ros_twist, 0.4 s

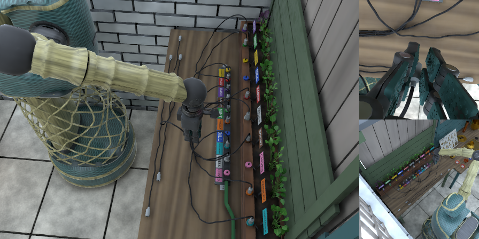R 656 -491 249, 4 -2 -100, -23 -97 1, 13. Base. Camera 648 -1118 1246, -3 57 -82, 100 6 0

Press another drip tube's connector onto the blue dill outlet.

twist: {linear: {x: 0.117, y: 0.160, z: 0.006}, angular: {x: 0.01, y: 0.44, z: 1.12}}
gripper: {position: 0.000}
cmd_vel: {linear: {x: 0.000, y: 0.000}, angular: {z: 0.000}}
